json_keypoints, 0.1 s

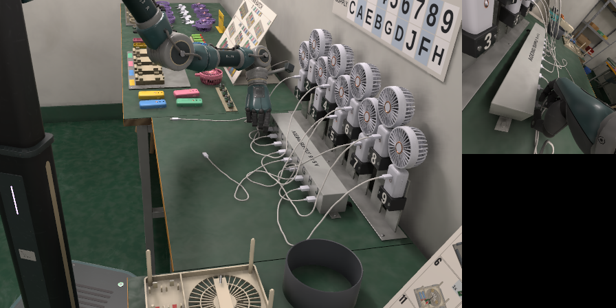R 327 -542 815, -3 -10 -99, -97 -23 5, 8, tips 17 30 107, 18 64 108, 7 43 73, -10 39 64, -21 38 57. Base. Camera -937 -695 1470, 85 17 -51, 22 -97 4
{"arm": {"points": [329.9, -530.0, 934.2, 340.6, -538.4, 814.2, 313.2, -544.9, 815.5], "thumb": [16.9, 30.3, 107.0], "index": [17.6, 63.9, 107.5], "middle": [6.5, 43.1, 73.2], "ring": [-10.0, 38.8, 63.5], "little": [-21.1, 38.4, 57.5]}, "base": [0.0, 0.0, 0.000]}

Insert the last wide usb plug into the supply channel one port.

{"arm": {"points": [329.5, -529.5, 938.2, 342.1, -536.9, 818.0, 310.5, -544.5, 819.5], "thumb": [17.8, 27.5, 106.4], "index": [17.7, 65.3, 107.5], "middle": [6.6, 43.2, 74.7], "ring": [-10.0, 39.4, 64.7], "little": [-21.1, 38.6, 59.2]}, "base": [-0.1, 0.1, -0.001]}
